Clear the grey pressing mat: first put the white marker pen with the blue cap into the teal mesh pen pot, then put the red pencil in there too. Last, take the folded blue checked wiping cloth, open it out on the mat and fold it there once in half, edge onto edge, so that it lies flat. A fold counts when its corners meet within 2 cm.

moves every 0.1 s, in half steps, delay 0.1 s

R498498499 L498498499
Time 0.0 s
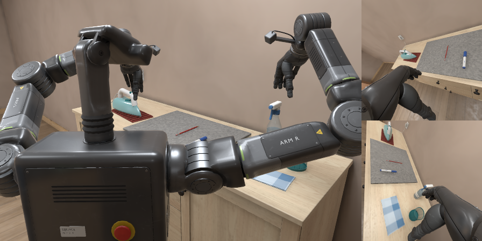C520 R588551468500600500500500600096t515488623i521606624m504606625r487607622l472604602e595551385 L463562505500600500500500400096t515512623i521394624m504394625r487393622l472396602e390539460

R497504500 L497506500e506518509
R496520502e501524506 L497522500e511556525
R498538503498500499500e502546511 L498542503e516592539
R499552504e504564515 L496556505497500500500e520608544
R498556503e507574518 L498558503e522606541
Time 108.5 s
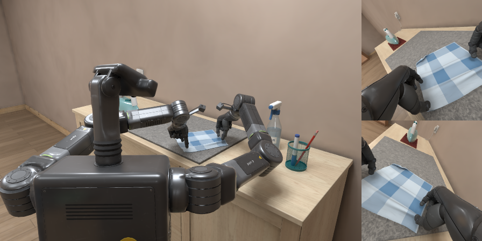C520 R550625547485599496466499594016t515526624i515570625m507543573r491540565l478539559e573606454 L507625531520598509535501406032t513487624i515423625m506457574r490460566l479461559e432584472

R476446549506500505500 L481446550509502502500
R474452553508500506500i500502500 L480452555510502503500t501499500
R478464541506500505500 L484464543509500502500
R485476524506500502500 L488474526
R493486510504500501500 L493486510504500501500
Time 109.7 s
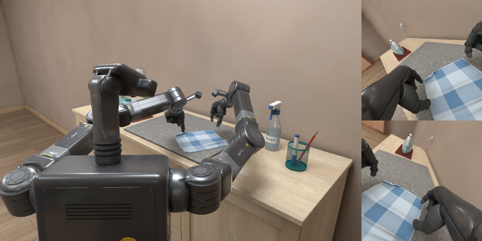C520 R545613560480598502465492593029t515516624i515577625m506544574r491540566l478539560e561596465 L503613544518597516534509406029t515484624i515423625m506457574r490460566l479461559e435579470

hold
hold
R498496496
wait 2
R492502491499500502500t500501500i500499500 L500500497500502497500t500506500i500494500
R486506485498500503500t500505500i500495500m500500499r499500499 L503504500499504492500t500511500i500488500
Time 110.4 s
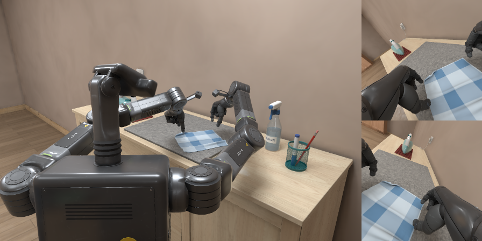C520 R545613560480598502465491593029t515516624i515577625m506544574r491540566l478539560e560596465 L503613544518597516534509406029t515484624i515423625m506457574r490460566l479461559e435579470

R477512473494500505500t500502500i500498500m500499500 L506512502498506486500t500516500i500484500
R468518466491500508500t500502500i500498500 L512516504497510480500t500515500i500485500
R462522460487500511500t500507499i501493499m500500499r500500499l501500499 L515520503497512478500e480518510
R461526459487500511500t499500500i500499500m499500500r500500501l501500500 L514520505497512478500
R459524458487498511500t500505499i500494499m500500499r500500499l501500499 L514520505497512478500
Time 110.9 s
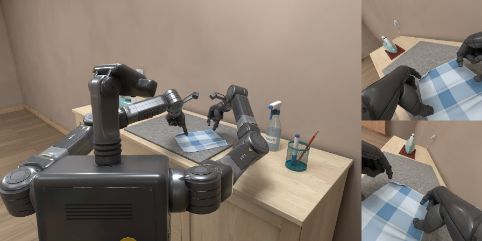C520 R539617554475597496466495594023t516520624i515573625m507543574r490540566l478539559e564602462 L506616545530594512529503404057t515502624i515404625m506457574r490460566l479461559e431583472

R462526457489498512500t499498501i499503501m500500501r500500501l500500501 L515522506495512476500
R466526462489500512500t500498501e517524483 L514524505497512478500
R472526467491500508500 L511526505497508480500
R479526477494500505500t500499500i500501500 L505526504499506487500
R487528488 L502528504
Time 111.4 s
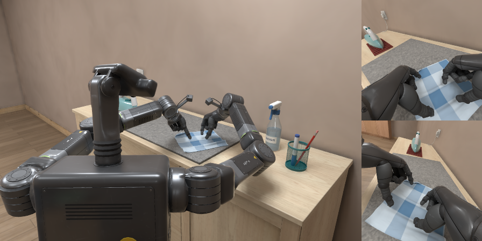C520 R530624544467593487466501594023t515520624i515573626m506543574r490540566l479539560e569609458 L511622547548588505519495402059t515504624i515403625m506457574r490460566l479461559e427589474

R494528495499500502500 L498528503
R497526498 L495528504
R500518497 L494520501
R498510496 L494514501
R497504498
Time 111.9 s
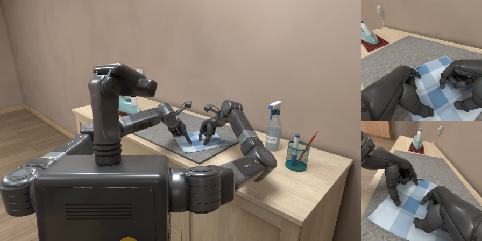C520 R529631543465593486466501594023t515520624i515573626m506544574r490540566l479539560e570613456 L511630548550586504518495402059t515504624i515403625m506457574r490460566l479461559e426594475

hold
hold
L497498498498500499500
hold
hold
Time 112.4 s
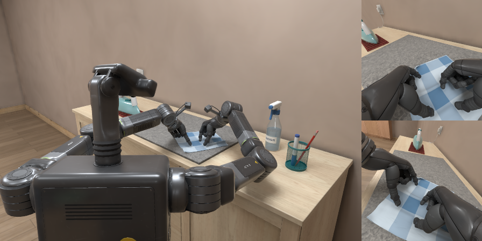C520 R529631543465593486466501594023t515520624i515573625m506544574r490540566l479539560e570613456 L511630548550586504518495402059t515504624i515403625m506457574r490460566l479461559e426595475

Ri499501500 L492496501
L486496505
L477498511
L471498513
L468498516
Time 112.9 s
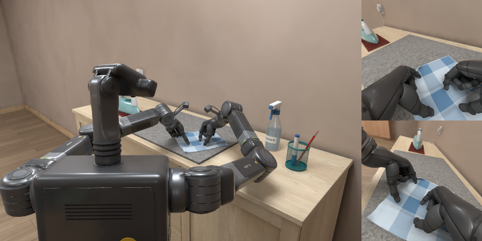C520 R529631543465593486466501594023t515520624i515573625m506544574r490540566l479539560e570613456 L509630549550586504518494402059t515504624i515403625m506457574r490460566l479461559e425595475

L469498515
L471500516
L473498513
L473498513e490496500
Ri500502500 L473498513502500501500
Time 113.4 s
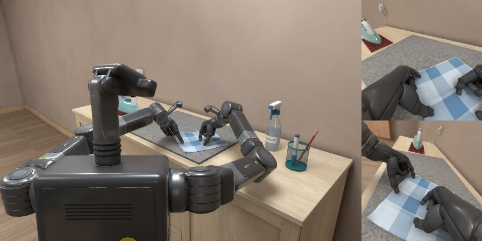C520 R529631543465593486466501594023t515520624i515573625m506544574r490540566l479539560e570613456 L501631554550586504518494402059t515504624i515403625m506457574r490460566l479461559e421596476

L476498512
L482500507
hold
L496498499
hold
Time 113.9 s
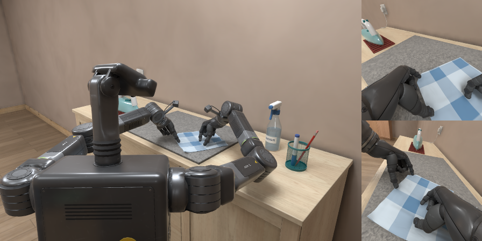C520 R529631543465593486466501594023t515521624i515573625m506544574r490540566l479539560e570613456 L497631557550587504518495402059t515504624i515403626m506457574r490460566l479461559e418595476

L497498498
Li499499500
hold
L500494497t500495500i499504500
L500486497i500504500
Rt500499501 L500474493
L503462485t500496500i500503500
Ri499501501 L506458482501500498500i500503500
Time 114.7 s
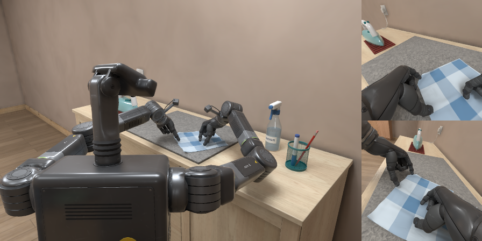C520 R529631543465593486466501594023t515521624i515573625m506544574r490540566l479539560e570613456 L497629557550587504518495402052t515499624i515407626m506457574r490460566l479461559e419594476

L507464480i500503500e496476499
L503480485t500497500e500482500
Lt500492500i500506500m500500498r500500498l500500498
Rt500500499 Lt500499500i500500499m500500501r500500501l500500501
L500498497t500496500i500505500m500500499r500500499l500500499
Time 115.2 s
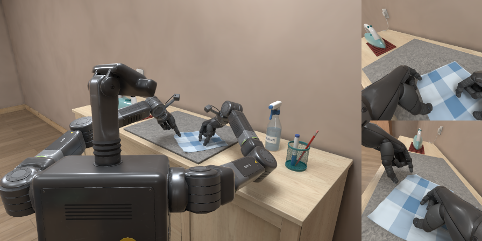C520 R529631543465593486466501594024t515520625i515573626m506544574r490540566l479539560e570613456 L499622553550586505518495402045t515494624i515411626m506456574r490460566l479461559e417590476

Lt500504500i500498500m500500501r500500501l500500501
Ri500501500
Ri500501499
L497500500t500505500i500495500
L498506503t500506500i500494500
L498514506
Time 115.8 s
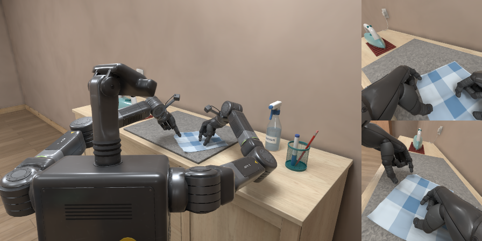C520 R529631543465593486466501594024t515520624i515574625m506544574r490540566l479539560e570613456 L499623554550586505518495402049t515497625i515409626m506457574r490460566l478461559e417590476

Rt500503500i500498500r500500499l500500499 L496520509
Rt500508499i501492499m500500498r500501498l500500498 L496520509
Rt501513498i502487498m500500497r500500497l501500497 L496520509500500500500
Rt500512498i501488498m500500497r500500497 L499518504
Rt500504500i500497500m500500497r500500497l501501497 L500516500
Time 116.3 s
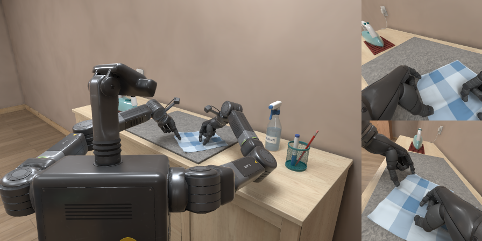C520 R529631543465593486466501594011t516529623i516565624m506544572r490540564l479539558e570613456 L499628556550586504518495402054t515501625i515406626m506456574r490460566l478461559e419593476

Rt499494502i499507502m500500497r500500497 L502512497
Rt499493502i499506502r500501498 L504508495
Rt499495501m500500501r500501501l500500501 L506504492
Rr500500502l500499502 L510502490
Rt499500500i499500500m500500503r500500503l500499503 L513500489t500495501i500505501m500500499r500500499l501500499
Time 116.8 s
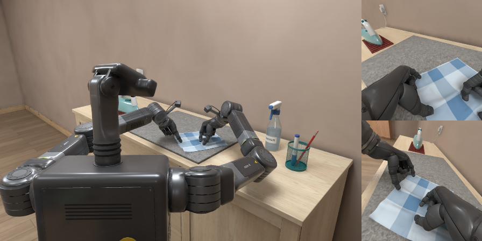C520 R529631543465593486466501594013t516527624i516567625m507544569r490541561l479540555e570613456 L500631556550586505518495402055t515501625i515405626m506456574r490460566l478461559e420594476

L514500488t500490501i500511501m500500497r500500497l501500497
Rm500500502 L513500489
Rr500500501 L510500490m500500497r500500497
L508500493i500505500m500500497r500500497l501500498
Lt500500499i500502500m500500497l500500498
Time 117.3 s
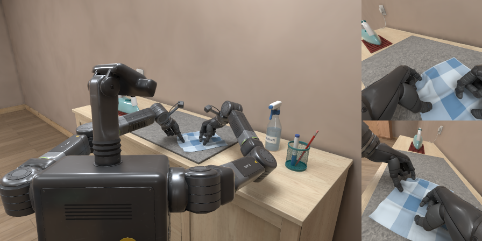C520 R529631543465593486466501594013t515527624i515567625m507543572r490541564l479539558e570613456 L503631554550586505518495402042t515491626i515412626m506456571r490460563l479461557e422594475

L501500496t500502499i500501500m500500497r500500497l500500498
Lr500499498l500499499
Lr500499500l500499500
Lm500500502r500499502l500499501
Lt500508500i500492499m500500506r500502504l501502503
Li500491499m500500506l501502503
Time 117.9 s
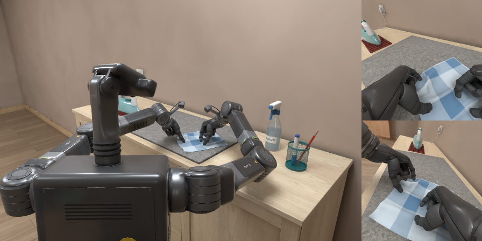C520 R529631543465593486466501594013t515527624i515567625m507543573r490540565l479539558e570613456 L504631554550586505518495402043t515493625i515412626m506456567r490459560l479460555e423594475

Li500491499m500500505r500501503l500502503
Li499494499
Ll500500501
Lr500499501l500499501
hold
L496498499i500499500r499499501l500499501
L492498501
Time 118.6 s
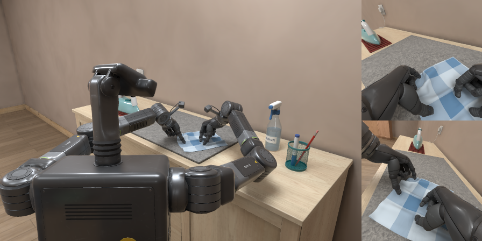C520 R529631543465593486466501594013t515528624i515567625m507543573r490540565l479539558e570613456 L504631554550586505518495402056t515501625i515403625m506457574r491460565l479461559e423595475

L486498505i500501500
L482498507
L481498509
L480498510i499501500
R500500497 L481498509
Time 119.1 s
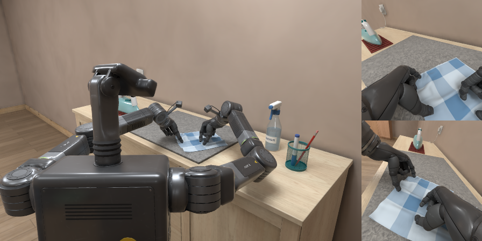C520 R529631543465593486466501594012t515528624i515566625m507543573r490540565l479539558e570613456 L501631556550586505518495402055t515501625i515405625m506457574r490460566l479461560e421595476

L484498505
L489498502
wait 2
Lt500501500i500501500
R501496498 L498494499t500495500i500507500
R504490498 L498492499t500490500i500512500
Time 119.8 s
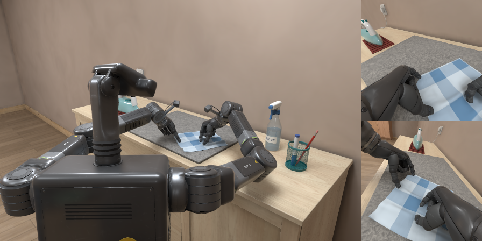C520 R529631543465593486466501594012t515528624i515567625m507543573r490540565l479539558e570613456 L498631557550586505518495402055t515501625i515406625m506457574r490460566l479461560e420595476

R507482500 L500486497t500490500i500513500
R512474501 L501482496t500490500i500512500
R510472503t500493500i500506500m500500502r500500501l500500501 L501480496500500500500t500491500i500512500
R509476502 L500482497t500491500i500505500
R506482499 L500488500502498501500t500491500i500505500
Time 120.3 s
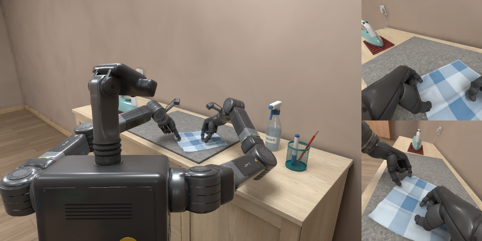C520 R531628544465593486466501594014t515526624i515568625m507543573r490540565l479539558e569611457 L499628557550586504518495402033t515488625i515423625m506457574r490460566l479461560e421594476

R503490500 L500494500503496500500t500501500
L500498500504494498500t501497499i501509499m500500498r500500499l500500499
L499498502504494498500t500497500i500502500m500499500r500500501l501500500
L500498503504494501500t500496500i500502500m500499500r501500500
L500498503504494501500t500492499i500505499m500500499r500500499l500500499
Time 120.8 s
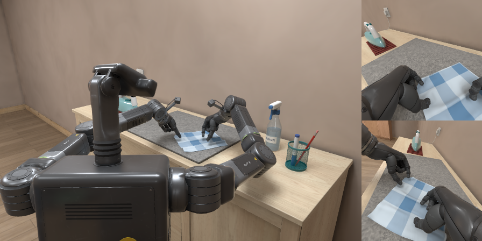C520 R532626544465593486466501594022t515521624i515573625m507543574r490540566l478539559e569610457 L499627558550586507521496402024t515482624i515430625m506457573r490460565l478461559e422593476

L502498501506494499500t500499500i499500500m500500501r500500501l500500501e510494497
L499500502504494498500t500499500i500498500r500500501l500500501
L499498502504494498500r500500501l500500501
L502500501504494501500t500501500
L502498501504496501500
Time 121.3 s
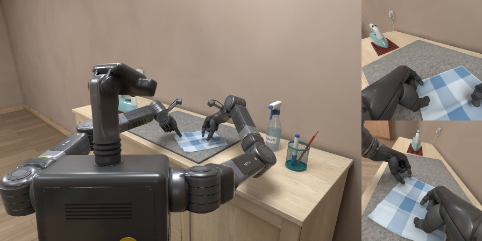C520 R532625544465593486466501594023t515521624i515573625m507543574r490540566l478539559e569609457 L500627560550586513526500403019t515477624i515430625m506456574r490460566l479461560e423592475

L500498503504496501500
L499502502503496500500
L498510499503496500500
L497514498
L498518496
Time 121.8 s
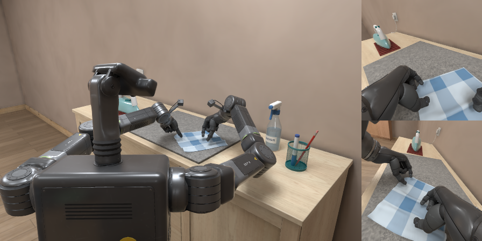C520 R532626544465593486466501594023t515521624i515573625m507543574r490540566l478539559e569609457 L500628561549585518529503404020t515478624i515429625m506456574r490460566l478461560e425593475

L498514496
L498510496
L497506498
hold
hold
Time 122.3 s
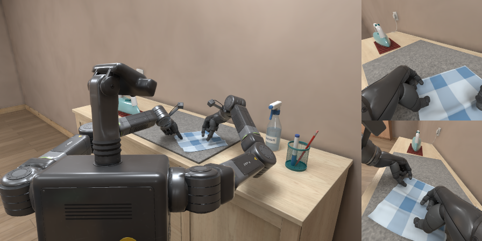C520 R532625544465593486466501594023t515521624i515573625m507543574r490540566l478539559e569609457 L500631561549585518530503405020t516477624i515429625m506456574r490460566l478461560e424594475

Lt497500500
L500504497500500500500
Lt498496500i500504500
hold
Lt498496500
Lt498496500i499504500
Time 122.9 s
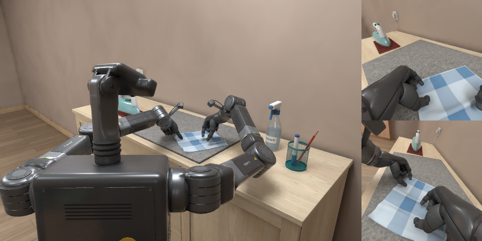C520 R532626544465593486466501594023t515521624i515573625m507543574r490540566l478539559e569609457 L500631561550585518530503405018t517476624i516431625m506456574r490460566l478461560e424594475

Lt498496500i499504500
Lt498495500i500504500
Lt498495500i500505500
Lt498494500i501505500
Lt498494499i501505500
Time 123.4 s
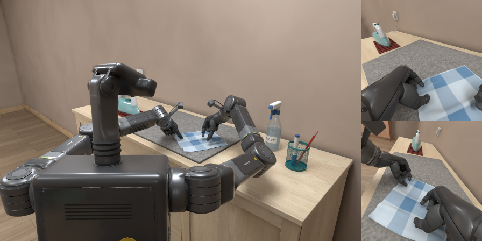C520 R532626544465593486466501594023t515521624i515573625m507543574r490540566l478539559e569609457 L501631561550585518530503405012t517473625i515436625m506456574r490460566l478461560e424595475

Lt498493499i501505500
Lt497493499i500505500
Li500505500
Lt497495500i500505500
Lt497495500i500505500
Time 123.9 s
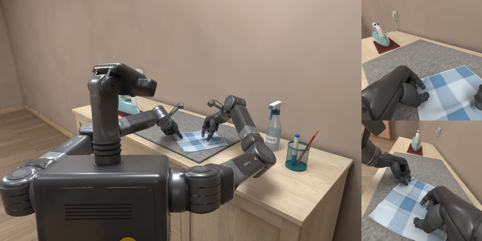C520 R532626544465593486466501594023t515521624i515573625m507543574r490540566l478539559e569609457 L501631561550585518530503405003t518468625i516443626m506456574r490460566l478461560e424595475

Lt497494499i501505499
Lt497493499i501506499
Lt497493499i501505498
Li500503499
Lt497493499
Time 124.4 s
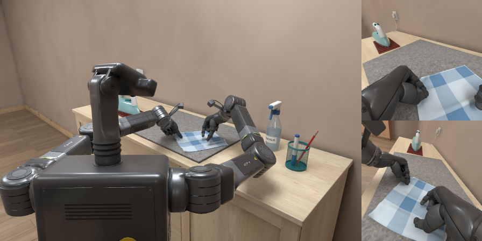C520 R532626544465593486466501594023t515521624i515573625m507543574r490540566l478539559e569609457 L501631561550585518530503405000t518463625i517450625m506456574r490460566l478461560e424595475

Lt497493499
Lt497492499
Lt497492499
Lt497492499
hold
Lt498491497i501505498
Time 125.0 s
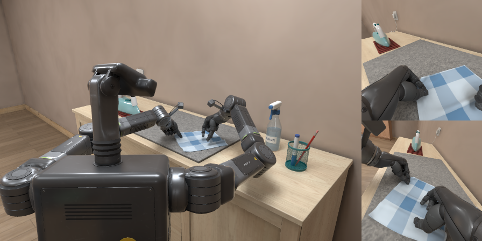C520 R532626544465593486466501594023t515521624i515573625m507543574r490540566l478539559e569609457 L501631561550585518530503405000t518459626i517448626m506456574r490460566l478461560e424595475

Rt500501500i500499500 L496502499t497490497i501507498m500500499r500500499l501500499
Rt500504500i500498500m500500499 L494498498t497498499i500501500
R498494499t500501500i500499500m499500500 L492490497t497511500i499489501
R496492499t500504500i500497500 L486476495t498518499i499482500m500500501r500500501
R490488500501500498500t501508499i501492499m500500498r500500498l501500498 L480464490499502502500t498520498i499481499r500500501
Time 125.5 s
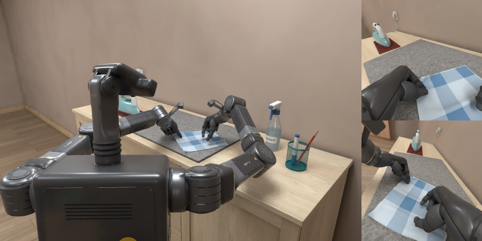C520 R532626544465593486466501594020t515523624i515572625m506543574r490540566l478539559e569609457 L500631561550585518530503405000t517459626i516446626m506456574r490460565l479461559e424594475

R478488506501500496500t500501500i500499500m500501500r500500501l501500500 L461460486499506504500i499486498l500500501
R464490516503502492500t500497500i500502500m500500501r500500501 L443470483498512506500
R447496525503502490500r500500501 L422480485497516508500t500503500i500498500e417486508
R438498531505502486500l500500501 L410488484495518511500
R435496534505502486500 L406490483496520512500
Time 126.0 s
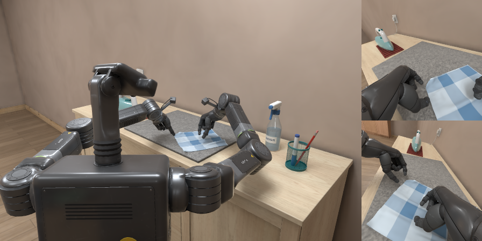C520 R528624547468594487466501594018t515524624i516570625m506543574r490540566l479539559e565608461 L492625559548587515525503403022t515479624i515427626m506456575r490460566l479461560e411590477

R435496534505504486500 L405490480496520512500
R435496531505504486500 L405492480495520511500
R435498531505504486500 L405492480493520512500e428496487
R440496531505502486500 L411492482495518511500e435494484
R445498527505502486500 L420492484497516510500e443494486
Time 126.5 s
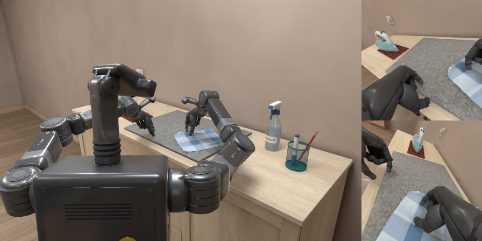C520 R511624557480598491469502595020t515523624i516571625m506543575r490540566l479539560e553604469 L466623554539592503507501400023t515480624i515427626m506456575r490460566l479461560e389589476

R460498520504502491500 L442496487497512508500
R473498513504502495500 L463498490496508505500
R489496505 L485496494
hold
L500498497
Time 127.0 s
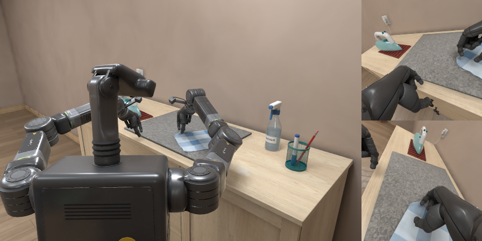C520 R502624562487599494470502595020t515523624i516571625m506543575r490540566l479539560e544601473 L453622552534594498498498400023t515480624i515427626m506456575r490460566l479461560e379588473

hold
hold
hold
R497508498
R496518499
R493528500
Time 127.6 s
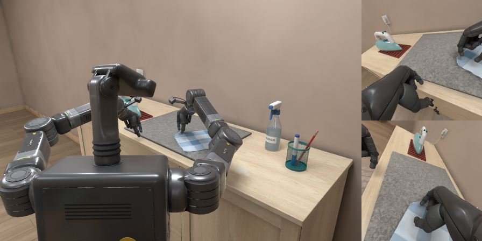C520 R502624562487599494470502595020t515523624i516571625m506543575r490540566l479539560e544602473 L453622552534594498498498400023t515480624i515427626m506456575r490460566l479461560e379589473

R494530501
R496526499
R500518497
R500506497
Rt500503500i500499500m500500499
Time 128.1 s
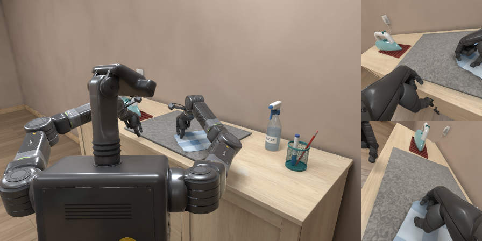C520 R501631563487599494470502595020t515523624i516571625m506543575r490540566l479539560e544605473 L453622552534594498498498400023t515480624i515427626m506456575r490460566l479461560e379589473

Rt500507499i500494499m500500497r500500498l500500498
Rt501512498i501490498r500500497
Rt501509498m500500497l501500497
Rt500504500i500496500m500500497r500500497l501501497
Rt500503500i500496500m500500497r500500497 L500496497
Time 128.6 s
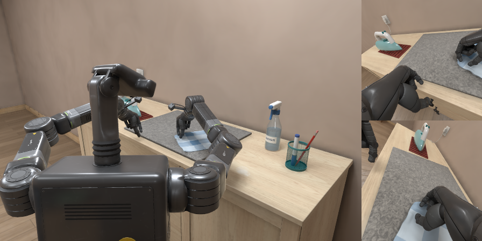C520 R501631563487599495470501595007t516532623i516564623m506543572r490540564l479539558e544605473 L453622552534594497498498400023t515480624i515427626m506456575r490460566l479461560e379589473

Rt500506499i500493499m500500497l500500498
R500502497t501509498i501491498m500500497r500500497l500500498
Rt500508498i501492498m500500497l500500498
Rt500506499i501494499m500500497r500501497l500501498
Rt500504499i500495499m500500497l500501498
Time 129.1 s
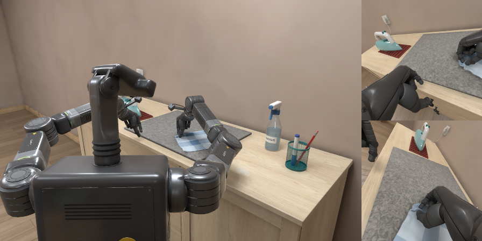C520 R501632563487599494470501595000t516540621i517556622m506543567r490540560l479540554e544606473 L453622552534594498498498400023t515480624i515427626m506456575r490460566l479461560e379589473

Rt500504499m500501498r500501498l500501498
R500498497t500505498i501494498
R500494497504500501500m500501499r499501498l500501499
R498488496509500502500m500501499
R497476498521500505500r499501499
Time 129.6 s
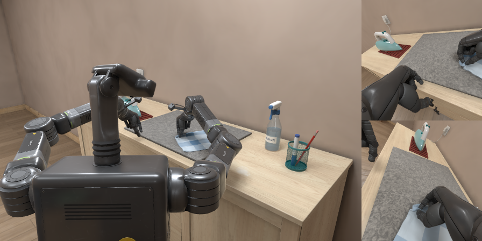C520 R501632563487599495470501595000t516541621i517555623m506544563r490541557l478541551e544606472 L453622552534594498498498400023t515480624i515427626m506456575r490460566l479461560e379589473

R491466498531500508500r500501499
R491466498542500514500
R488470499550498517500i501494498
R491478498545498516500r500501500
R491484498533500512500t500506498
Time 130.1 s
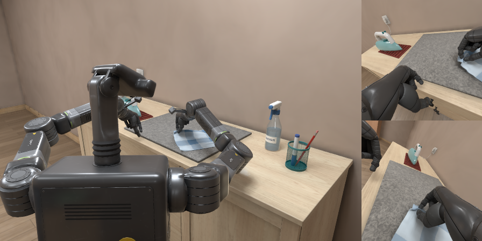C520 R500626564480596518471476593000t516541621i517555623m506545563r490543556l478542551e554613467 L453622552534594498498498400023t515480624i515427626m506456575r490460566l479461560e379589473

R494490498518500506500
hold
hold
hold
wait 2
R498498499
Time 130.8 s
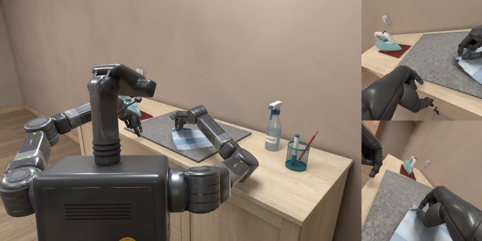C520 R498623565474589537473456586000t516541622i517555623m506545563r490543556l478542551e557618464 L453622552534594498498498400023t515480624i515427626m506456575r490460566l479461560e379589473

hold
R500498497
R500498497
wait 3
R500500500494500498500
R500504503484500495500
R501508508470502490500
R501514513459502488500
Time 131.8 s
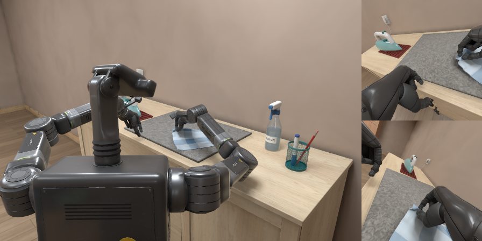C520 R499624565475591533472461588000t516541622i517555623m506545563r490543556l478542551e556617465 L453622552534594498498498400023t515480624i515427626m506456575r490460566l479461560e379589473

R500518510458500486500
R501520506461500489500
R502518501470500490500
R501516498479500492500
R501512496486500495500
